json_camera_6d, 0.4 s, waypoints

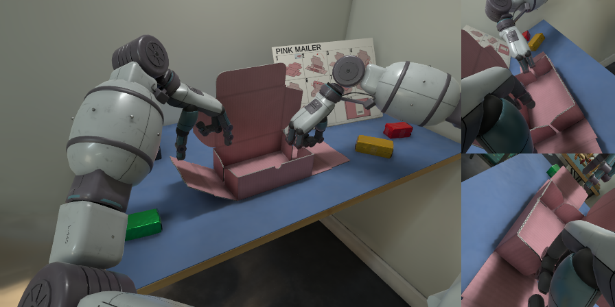R 213 -15 946, -4 70 71, -90 28 -32, 0, tips 24 25 133, 30 40 107, 8 44 107. L -61 -18 769, 2 83 55, -87 28 -40, 74, tips 22 7 153, 21 -120 154, 8 -54 93. Base. Camera 541, 0 -84 -54
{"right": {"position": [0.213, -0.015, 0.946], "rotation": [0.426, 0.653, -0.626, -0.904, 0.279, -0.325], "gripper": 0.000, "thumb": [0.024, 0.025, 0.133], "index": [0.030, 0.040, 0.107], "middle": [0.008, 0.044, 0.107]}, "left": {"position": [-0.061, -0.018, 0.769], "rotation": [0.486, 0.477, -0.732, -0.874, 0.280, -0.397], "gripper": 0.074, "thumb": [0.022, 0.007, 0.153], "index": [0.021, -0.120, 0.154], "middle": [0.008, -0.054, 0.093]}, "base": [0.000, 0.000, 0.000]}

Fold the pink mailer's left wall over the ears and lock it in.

{"right": {"position": [0.214, -0.005, 0.955], "rotation": [0.426, 0.648, -0.631, -0.905, 0.295, -0.308], "gripper": 0.000, "thumb": [0.024, 0.025, 0.133], "index": [0.027, 0.039, 0.098], "middle": [0.007, 0.040, 0.095]}, "left": {"position": [-0.103, 0.001, 0.754], "rotation": [0.486, 0.474, -0.734, -0.871, 0.330, -0.363], "gripper": 0.048, "thumb": [0.022, -0.012, 0.153], "index": [0.021, -0.102, 0.154], "middle": [0.008, -0.055, 0.092]}, "base": [0.000, 0.000, 0.000]}
